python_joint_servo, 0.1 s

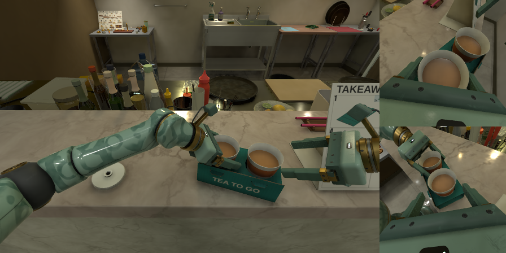R joints 72 89 -76 132 -88 39 -32, 400 -244 141, 46 65 -61, 82 -57 1, 93. L joints 64 18 -70 97 -128 57 -21, 472 -109 83, 21 -77 -60, -97 -25 0, 94. Torso joints 430. Base. Head 0 40. Camera 123 0 469, 77 0 -64, 0 -100 0
right.servo_j([1.256, 1.555, -1.329, 2.301, -1.543, 0.682, -0.563])
right.gripper.move(0.093)
left.servo_j([1.110, 0.315, -1.218, 1.692, -2.236, 1.002, -0.367])
left.gripper.move(0.094)
torso.move(0.430)
base.move(0.000, 0.000, 0.000)
head.move(0.002, 0.696)

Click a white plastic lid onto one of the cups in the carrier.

right.servo_j([1.257, 1.555, -1.328, 2.302, -1.544, 0.683, -0.561])
left.servo_j([1.112, 0.328, -1.216, 1.710, -2.235, 1.008, -0.363])
